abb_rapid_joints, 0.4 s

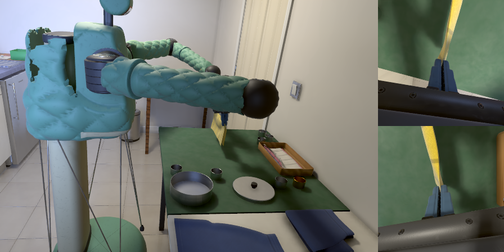R joints 93 35 -100 124 -103 74 0, 623 0 181, 16 14 -98, 99 0 16, 2. L joints 97 60 -104 129 -99 70 -20, 626 216 181, 16 -14 -98, -99 0 -16, 2. Torso joints 692. Base. Camera 226 -1238 646, 16 92 -36, 99 -14 9
T_ROB_R: MoveAbsJ [92.9,35.3,-99.6,124.2,-102.5,73.9,0.4], vmax, fine, tool0;
T_ROB_R: g_MoveTo 2.5;
T_ROB_L: MoveAbsJ [96.6,59.6,-104.3,129.1,-99.3,70.4,-20.0], vmax, fine, tool0;
T_ROB_L: g_MoveTo 2.4;
Set_torso [692.5];
Set_base [0.0,0.0,0.0];

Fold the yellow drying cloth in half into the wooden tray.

T_ROB_R: MoveAbsJ [93.8,40.2,-99.6,121.5,-103.9,72.5,-6.9], vmax, fine, tool0;
T_ROB_R: g_MoveTo 0.0;
T_ROB_L: MoveAbsJ [97.0,52.4,-103.5,123.8,-101.4,69.3,-17.3], vmax, fine, tool0;
T_ROB_L: g_MoveTo 0.0;
